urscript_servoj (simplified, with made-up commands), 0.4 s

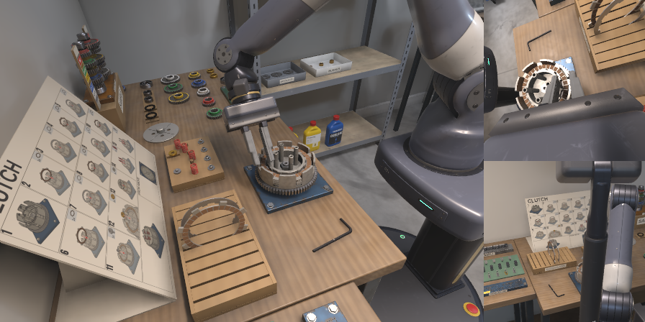R joints 29 43 85 35 78 -134, 473 -82 968, -1 65 -76, 100 1 -1, 22. Torso joints 525. Base. Camera 635 364 1344, -20 -76 -63, -95 31 -8
servoj([0.4996, 0.7449, 1.4836, 0.6138, 1.3543, -2.3468])
rq_move(205)
set_torso([0.525])
set_base([0.000, 0.000, 0.0000])

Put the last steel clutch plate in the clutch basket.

servoj([0.4353, 0.7960, 1.3070, 0.6478, 1.4664, -2.2135])
rq_move(193)
set_base([0.000, 0.000, 0.0001])
